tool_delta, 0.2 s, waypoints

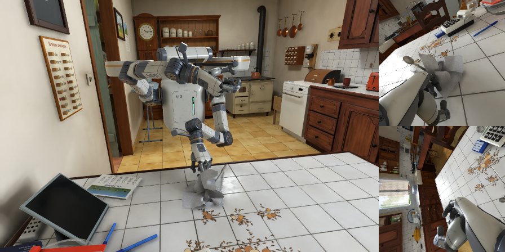R 163 61 679, 97 -15 21, 26 66 -70, 13, tips 17 27 106, 18 66 107, 6 43 75, -9 40 66, -21 39 59. L 14 478 751, -15 99 -8, -46 0 89, 13, tips 18 -27 107, 18 -67 108, 6 -43 74, -10 -40 66, -21 -39 60. Camera 1260, -1 32 95, 100 4 0

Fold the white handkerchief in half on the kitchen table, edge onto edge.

R552504463500536500499t500500500i500500500m500500500r500499500l500500500 L500500500500500500501t500500500i500500500m500500499r500499498l499500499
